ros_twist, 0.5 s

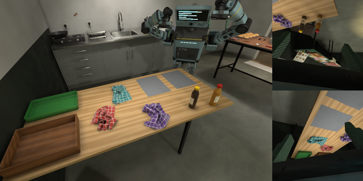R 448 -244 356, 42 -7 -91, 18 98 0, 110. L 509 202 455, 61 5 -79, -8 100 -1, 110. Base. Camera 1796 38 681, -74 -33 -59, -38 93 -4

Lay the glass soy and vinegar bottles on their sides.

right_twist: {linear: {x: 0.000, y: 0.000, z: 0.000}, angular: {x: 0.00, y: 0.00, z: 0.00}}
right_gripper: {position: 0.110}
left_twist: {linear: {x: 0.000, y: 0.000, z: 0.000}, angular: {x: 0.00, y: 0.00, z: 0.00}}
left_gripper: {position: 0.110}
cmd_vel: {linear: {x: 0.027, y: -0.163}, angular: {z: 0.266}}
